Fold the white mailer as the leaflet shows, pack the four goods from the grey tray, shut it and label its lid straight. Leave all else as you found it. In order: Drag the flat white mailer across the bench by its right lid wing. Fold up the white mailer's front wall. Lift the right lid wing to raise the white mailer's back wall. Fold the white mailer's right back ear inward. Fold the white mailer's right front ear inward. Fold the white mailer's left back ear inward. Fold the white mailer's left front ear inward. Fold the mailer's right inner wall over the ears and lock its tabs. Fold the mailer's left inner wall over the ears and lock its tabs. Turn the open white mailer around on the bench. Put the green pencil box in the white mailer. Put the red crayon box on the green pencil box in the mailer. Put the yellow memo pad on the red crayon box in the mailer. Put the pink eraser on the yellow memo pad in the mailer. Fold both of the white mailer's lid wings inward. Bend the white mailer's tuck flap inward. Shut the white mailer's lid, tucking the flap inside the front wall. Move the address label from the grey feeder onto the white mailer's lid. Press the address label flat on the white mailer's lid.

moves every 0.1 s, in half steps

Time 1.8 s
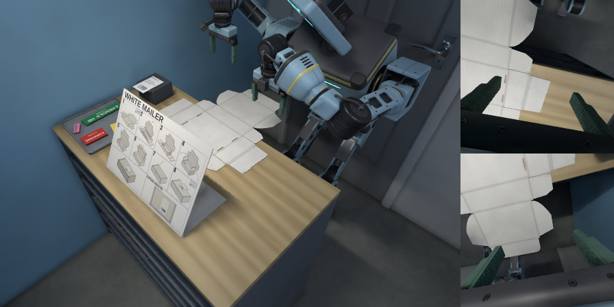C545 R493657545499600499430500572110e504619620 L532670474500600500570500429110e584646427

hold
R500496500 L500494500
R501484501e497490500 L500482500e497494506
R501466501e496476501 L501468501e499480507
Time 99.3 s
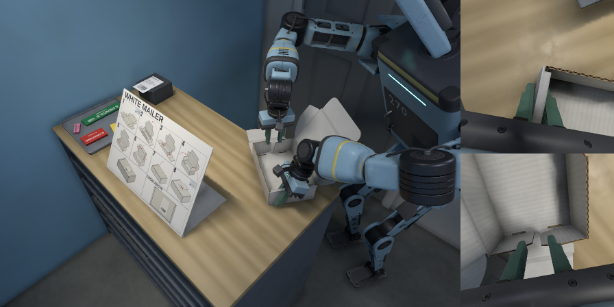C545 R536695457499600500402499483033e557625529 L535710400459591487483506598012e597623352

L497502500
L497500500
L499500501
L499496501500500503505
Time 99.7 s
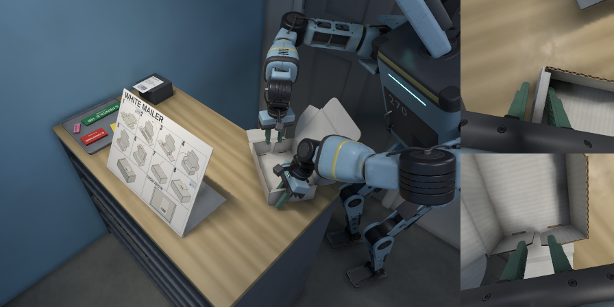C545 R536695457499600500402499483033e557625529 L535710400459590486483507598031e597623352

L500492503503500506500
L499488501504498510505
L499486501507498510500
L509472503508500497500
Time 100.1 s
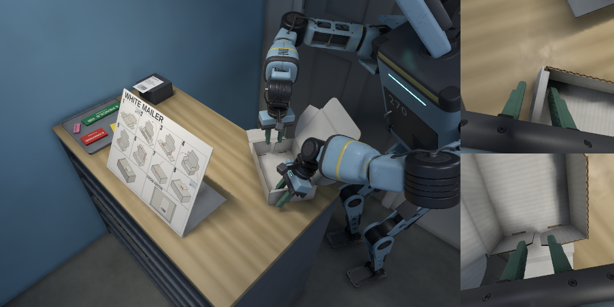C545 R536695457499600500402499483033e557625529 L535707401454588490482502598036e598622350

L527444507507500473500
L538430509505498458492
Re500500500 L537440511502498458500e500460514
L531460508497498463482
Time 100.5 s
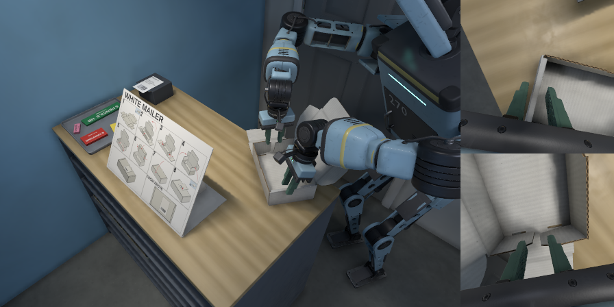C545 R536695457499600500402499483033e557625529 L543694402480598492481504598022e600614350

L523476505491498469500
L518488504487498473491
L516490504487498476500
L511500503488498480495
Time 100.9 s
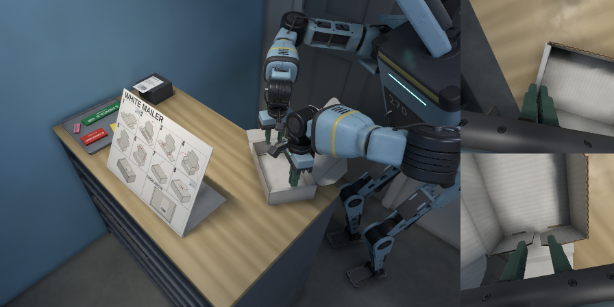C545 R536695457499600500402499483033e557624529 L547690403499599483482517597000e597612357

L504518501
L500530500
L499526499
L499522499
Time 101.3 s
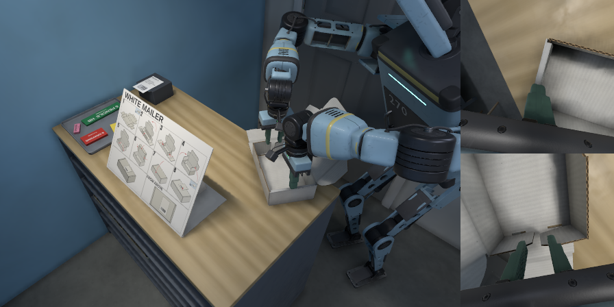C545 R536695457499600500402499483033e557624529 L547695403502598481482519597000e595615359

L499524499
L500528497
hold
L500518497
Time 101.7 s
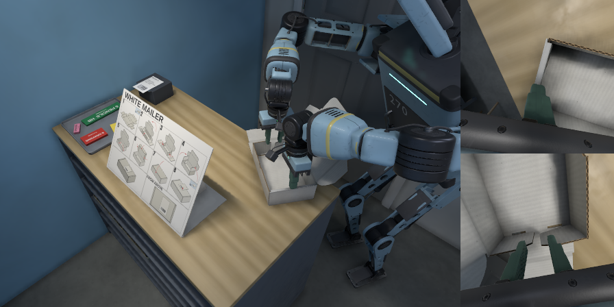C545 R536695457499600500402499483034e557625529 L547695403502598481482519597000e595615359

L500500497
L497488497506500500515
L494486497514500503500
L493490496520500505523
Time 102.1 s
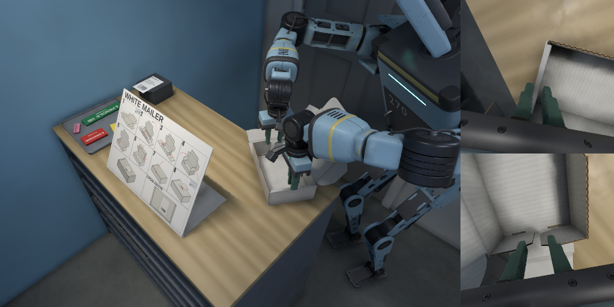C545 R536695457499600500402499483033e557625529 L546693403501599488482512598021e596615357

L491494494523500505500
L493496496518502504500
L496498499510500501500
L497500500503500500500
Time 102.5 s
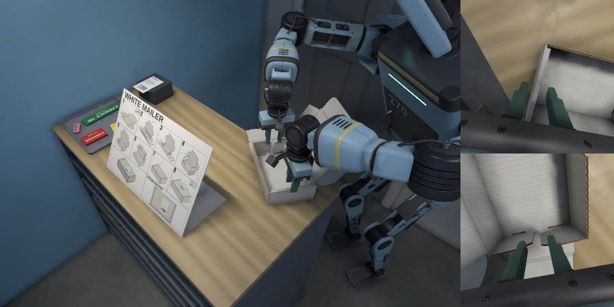C545 R536695457499600500402499483033e557624529 L545692402499600499482501598030e599616350

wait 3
L500500500
L501500501
hold
L500500500
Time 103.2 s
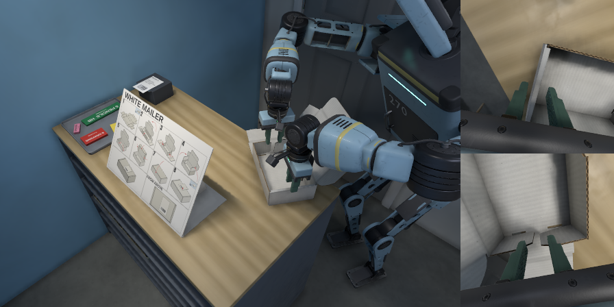C545 R536695457499600500402499483033e557624529 L545692402499600498482501598030e599616350

hold
hold
L497522497
L494544497501500499497
L494554500503502497500e490528507
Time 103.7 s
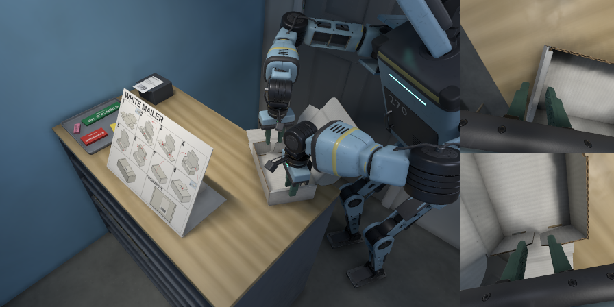C545 R536695457499600500402499483033e557625529 L545698402500600499482501598027e598619351

R500498500500498500497 L494550500501502499492e492522509
R496472504496492501500 L497530500
R492448511493482502492 L499510499500500500491
R488458524487462502500
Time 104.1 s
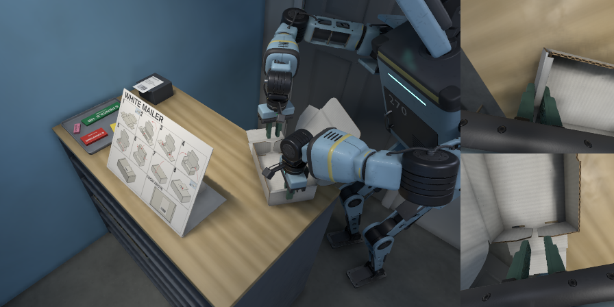C545 R535688459498600496404497472023e557622532 L544703402500600499483501599010e597622352

R482486533482444504491 L501500501500500500490
R476502538479436505500
R479502538479436505494e522518563
R481502540477438506500e525514560
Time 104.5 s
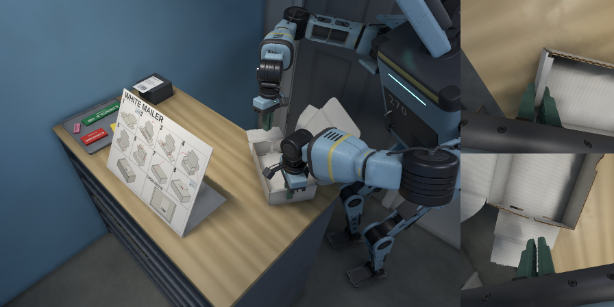C545 R530687468500598480427486433005e562626546 L544703402500600500483500599009e597622352

R481502540477438506495e525522555
R482510541482442507500e523528548
R486522543485448507500e522526541
R488530544487456510500
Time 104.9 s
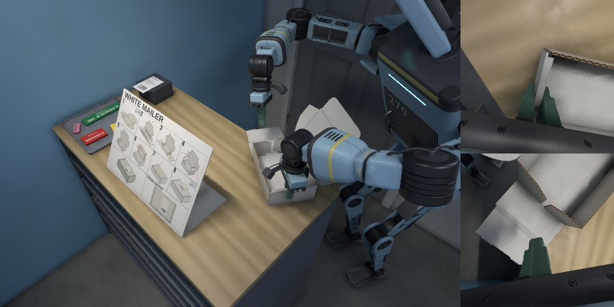C545 R527691477505595468462472412000e567631557 L544703402500600500483500599009e597622352

R489536545489462511500
R492540545489464511500
R492540545489466511500
R492542545489466511500
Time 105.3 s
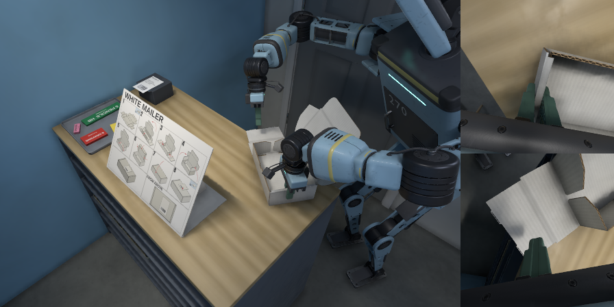C545 R525699488505592462489462408000e572637564 L544703402500600500483500599009e597622352

R492544545489466511500
R494542547490466513500
R494538544492470511500
R496524527494482506500
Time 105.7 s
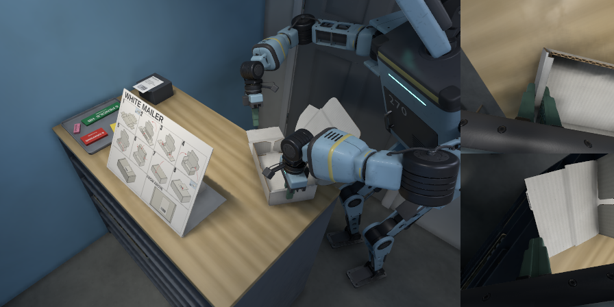C545 R524708497507590457514457411000e576642569 L544703402500600500483500599009e597622352

R497508509
hold
hold
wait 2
R501500499
